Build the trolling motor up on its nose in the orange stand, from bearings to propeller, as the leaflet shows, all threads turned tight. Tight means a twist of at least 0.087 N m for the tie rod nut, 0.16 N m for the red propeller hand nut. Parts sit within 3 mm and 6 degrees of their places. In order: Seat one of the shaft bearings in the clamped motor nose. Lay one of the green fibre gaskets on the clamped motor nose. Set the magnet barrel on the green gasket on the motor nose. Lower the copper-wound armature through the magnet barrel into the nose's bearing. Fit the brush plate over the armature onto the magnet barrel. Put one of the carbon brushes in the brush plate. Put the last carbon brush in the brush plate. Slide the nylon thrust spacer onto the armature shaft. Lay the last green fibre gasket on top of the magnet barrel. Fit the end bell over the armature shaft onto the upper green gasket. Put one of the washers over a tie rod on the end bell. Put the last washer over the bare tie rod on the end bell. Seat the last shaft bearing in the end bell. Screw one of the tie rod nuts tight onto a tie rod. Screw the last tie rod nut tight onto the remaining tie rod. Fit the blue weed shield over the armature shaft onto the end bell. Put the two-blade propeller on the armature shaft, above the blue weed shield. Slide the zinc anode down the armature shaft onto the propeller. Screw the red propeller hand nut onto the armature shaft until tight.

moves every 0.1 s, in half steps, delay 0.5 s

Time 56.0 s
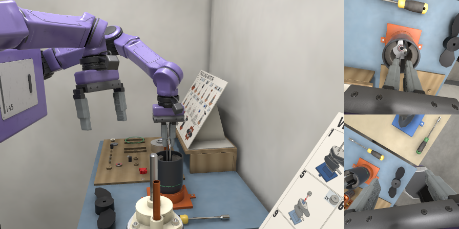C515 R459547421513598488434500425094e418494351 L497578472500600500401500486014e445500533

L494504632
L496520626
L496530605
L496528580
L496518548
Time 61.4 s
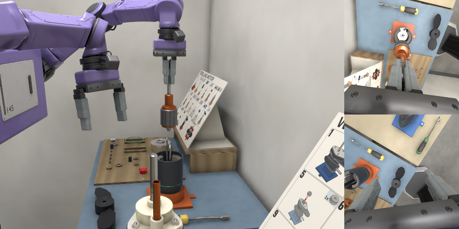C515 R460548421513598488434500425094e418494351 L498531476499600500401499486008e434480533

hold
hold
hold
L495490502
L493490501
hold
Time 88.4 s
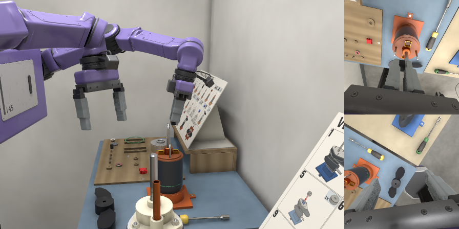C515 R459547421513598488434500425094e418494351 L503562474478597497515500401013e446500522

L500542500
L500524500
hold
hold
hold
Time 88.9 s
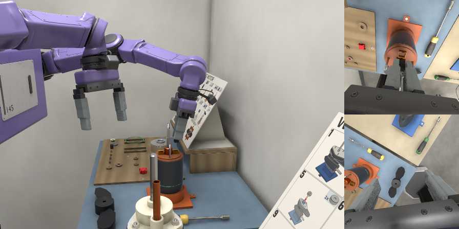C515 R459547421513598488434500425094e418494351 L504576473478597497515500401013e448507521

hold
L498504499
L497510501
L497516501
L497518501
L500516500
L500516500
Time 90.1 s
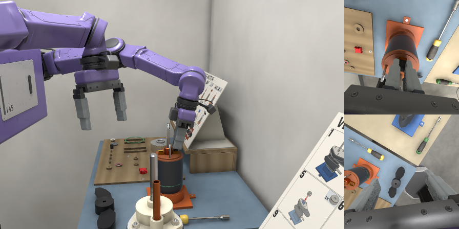C515 R459547421513598488434500425094e418494351 L504583473478598497515500401013e448511521

L500500500500500500510
L500500500500500500508
L500498500
L500484500
L503468504
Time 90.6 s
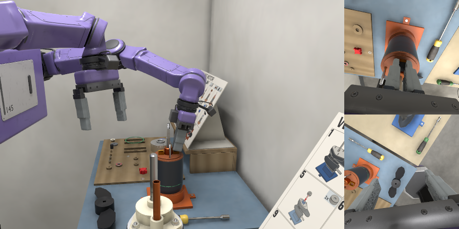C515 R459547421513598488434500425094e418494351 L504584473478597497514500401013e449511521

L517448523501500498500
L532438550500500496500
L534442586501500494500
L522458611500500491500
L489486622501500489500e474452616
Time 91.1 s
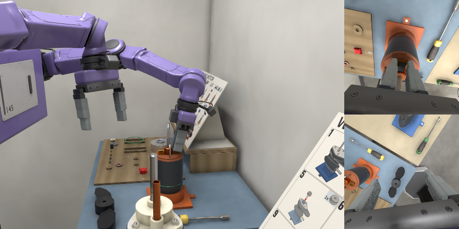C515 R459547421513598488434500425094e418494351 L504583473478597497514500401021e448511521

L453512620502500488507
L425532612502500488500
L411542606501500489500
L405546600500500491500
L405548600500500491500
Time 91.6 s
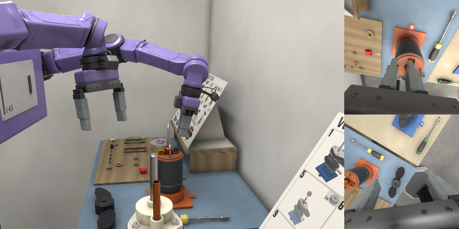C515 R459547421513598488434500425094e418494351 L509573486482598497514500401021e446504531

L406548598501500489500
L405548600501500489500
L405548600503500490500
L405548600502500492500
L405550600502500492500
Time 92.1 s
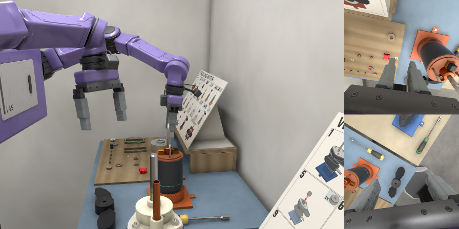C515 R459547421513598488434500425094e418494351 L496578506489599499514500401028e438499554

L406550601501500489500
L406550601503500490500
L406548601503500490500
L411546592503502490500
L417544582502502492500e327684533
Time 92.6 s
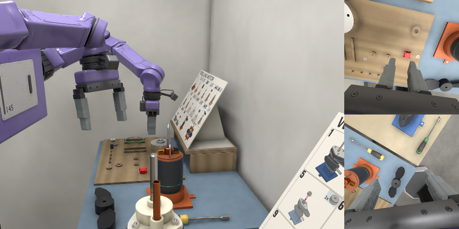C515 R459547421513598488434500425094e418494351 L478588526497600499514500401028e421501576

L419546578502502492500e324686499
L416546588502500492500e323648471
L408548602505498491500e320604453
L404548609505496491500e327568441
L401548610507498492500e340540433
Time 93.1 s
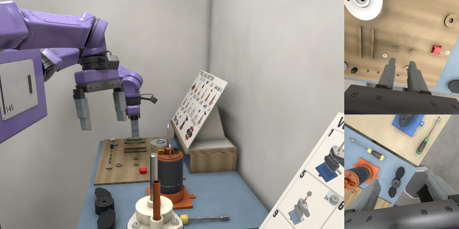C515 R459547421513598488434500425094e418494351 L460597546504600500514500401028e393517593

L405548607507498492500
L417542594506498494500
L434534573505498496500
L454522550e450486474
L473514531503500499500e473480491
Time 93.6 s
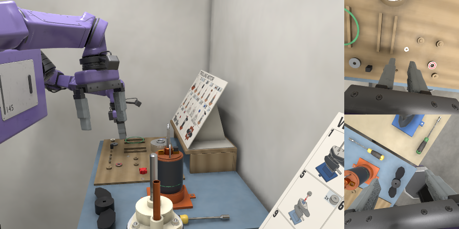C515 R459547421513598488434500425094e418494351 L443607564513599499513498401028e352548587

L486508517e489478503
hold
hold
hold
hold
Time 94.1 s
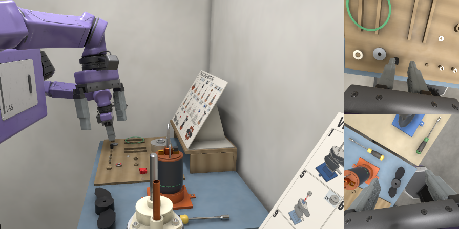C515 R459547421513598488434500425094e418494351 L430613578517599502514499401028e337549578

L500508500
L500518500
L502532501e506498506
L500540500e510492510
L500540500e510492510
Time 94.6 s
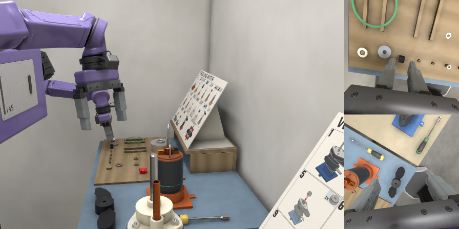C515 R459547421513598488434500425094e418494351 L428614580517599502514500401028e336546578

L500536500e509498508
L500524500e503502502
Le500502500
hold
L500500500501500498493
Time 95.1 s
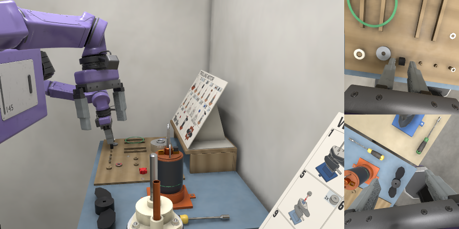C515 R459547421513598488434500425094e418494351 L428620580517599502514500401028e337546579

hold
L501500498500500500493
hold
L500500500500500500495
L500500500
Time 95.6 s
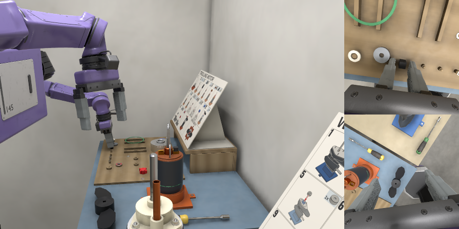C515 R459547421513598488434500425094e418494351 L428623580517599502514500401021e338546580

hold
hold
L502486497500500500495
L507470488
L520450465
L534434439
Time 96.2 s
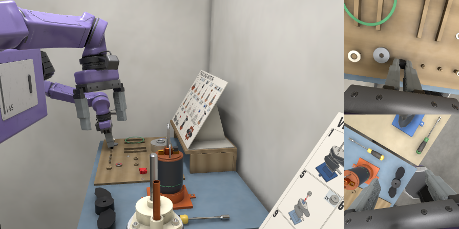C515 R459547421513598488434500425094e418494351 L428623580517598503514500401013e338546580

L547424416
L556420405
L559418400
L559418400
L557418399
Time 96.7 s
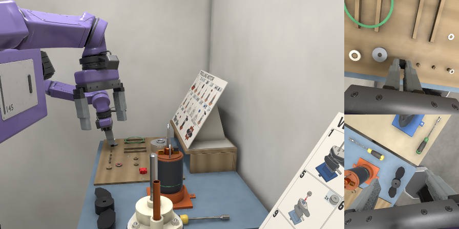C515 R459547421513598488434500425094e418494351 L430618577518598503514500401013e338545580

L557418399
L559422395498500499500
L561430392
L564444387
L568458384
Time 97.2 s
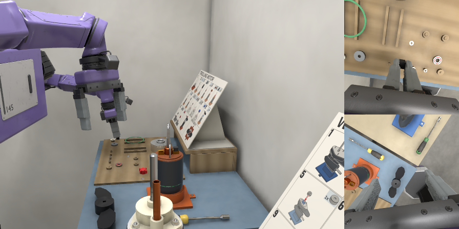C515 R459547421513598488434500425094e418494351 L440602559517598503514501401013e351542588

L569470383e679352459
L571476379e671376433
L571480375497498501500
L572480373
L573480371
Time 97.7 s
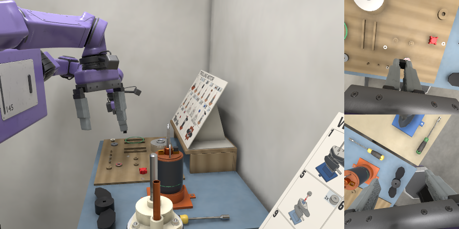C515 R459547421513598488434500425094e418494351 L454588536518598503514501401013e387524595

L573480371
L571480370
L571480370
L572480373
L572480373
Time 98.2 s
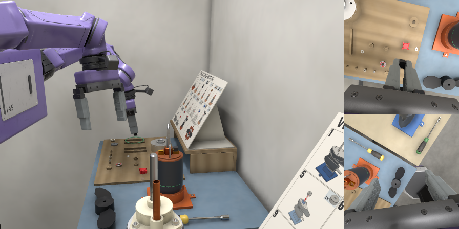C515 R459547421513598488434500425094e418494351 L466584515517598504515502401013e413505583

L571480377
L568482384
L553496410
L533512441
L519516470
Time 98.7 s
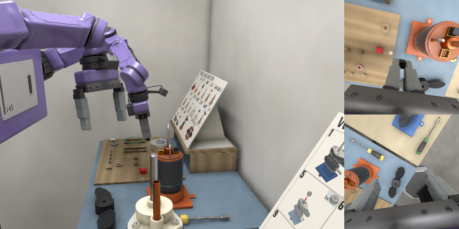C515 R459547421513598488434500425094e418494351 L481580488516599504515501401013e436499557

hold
hold
hold
L500500500
hold
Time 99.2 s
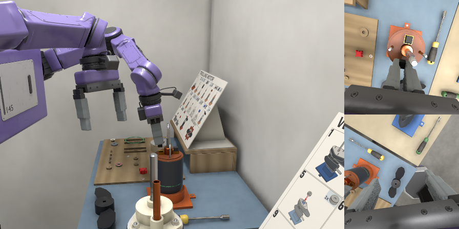C515 R459547421513598488434500425094e418494351 L490579472517599503515501401013e443500542

hold
L500506500500502500500
L498512499
L498518499
L498518499
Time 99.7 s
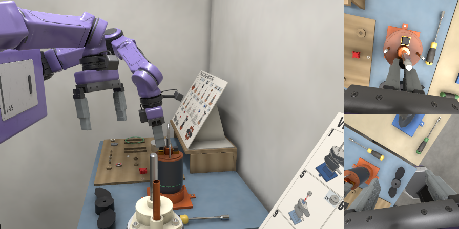C515 R459547421513598488434500425094e418494351 L491580471517598503515500401013e444501541

L498518499
L500516500
hold
L500506500
hold
hold
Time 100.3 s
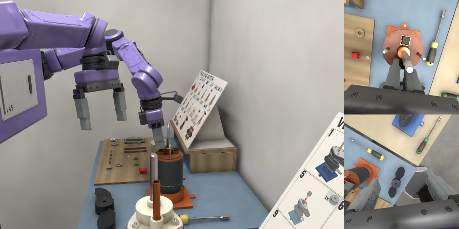C515 R459547421513598488434500425094e418494351 L491582471517598502514500401013e444502541

hold
L499502502500500500510
L499502502500500500508
hold
hold
L500496500
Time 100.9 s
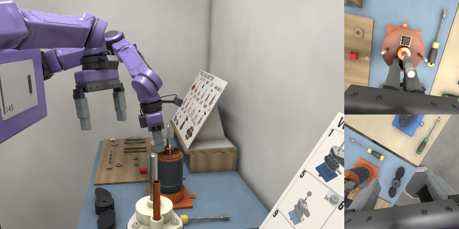C515 R459547421513598488434500425094e418494351 L491584471517598502514500401013e445503540

L498482499
L496468503
L477464524
L457472552499500502500
L443496585500500504500
L438516610
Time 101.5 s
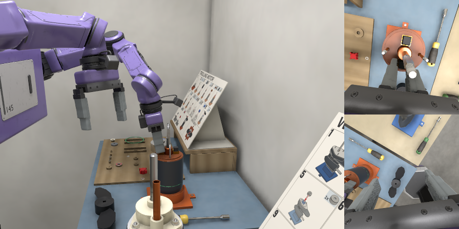C515 R459547421513598488434500425094e418494351 L491584471517598503514500401021e444503541

L436532625500500504500
L436538629499500506517
L435540631501500507500
L435540631501500507500
L436540634
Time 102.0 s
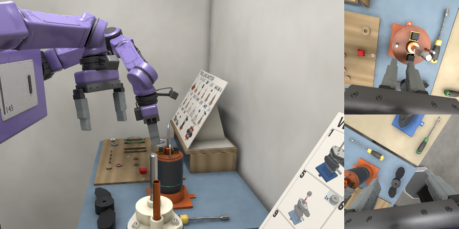C515 R459547421513598488434500425094e418494351 L486579477517599502514500401021e441500548

L436540634501500507500
L436540634
L434540633501500507500
L434542633
L435542631500500504500
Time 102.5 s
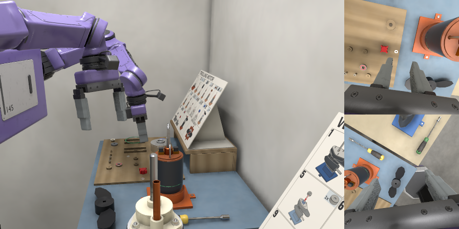C515 R459547421513598488434500425094e418494351 L473586504513599502514500401038e424504574

L435542631499500506500
L435542628501500507500
L436542629501500507500e340620506
L435542628
L434542633502498505500
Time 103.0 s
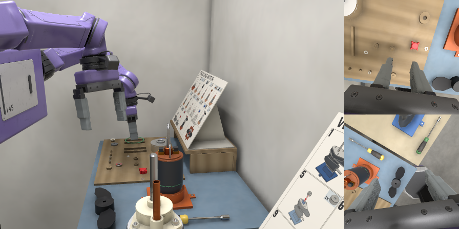C515 R459547421513598488434500425094e418494351 L461594531510599501514500401038e399515591

L432542636503498506500
L433542639502498508500
L433542639502500508500
L434542637
L435540636502500505500
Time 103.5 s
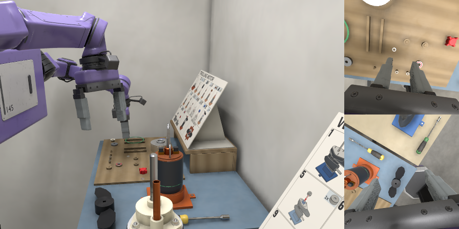C515 R459547421513598488434500425094e418494351 L450601553508600500513499401038e374534595

L436538629502500505500
L441536621502500505500
L453530600502500505500
L462524575
L477514549
